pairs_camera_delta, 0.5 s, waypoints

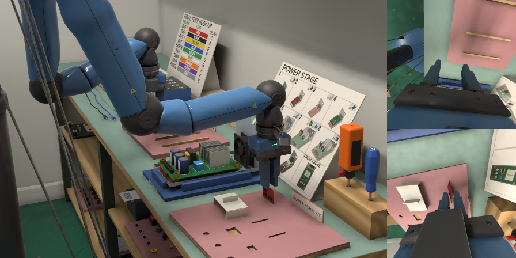R 190 131 1535, 3 94 33, 91 -16 38, 14. L -131 -49 1870, 3 94 33, 93 -14 33, 50. Base. Camera 704, -3 -94 -33

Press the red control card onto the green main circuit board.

R: position x=+0 y=+9 z=+3 rotation rx=+0.0 ry=+0.6 rz=+0.2 grip=-14 | L: position x=+0 y=+0 z=+0 | base forward=+0 left=+0 turn_left=+0.0
